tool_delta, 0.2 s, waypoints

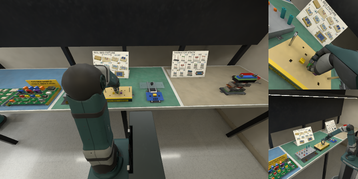R -158 570 583, 0 100 0, -4 0 100, 9, tips 15 35 124, 21 58 125, 4 59 125. Base. Head -92 43. Camera 648, 0 68 73, 100 0 0

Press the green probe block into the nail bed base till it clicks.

R500500503501500500491t503521493i499486494m500493497 B500500500
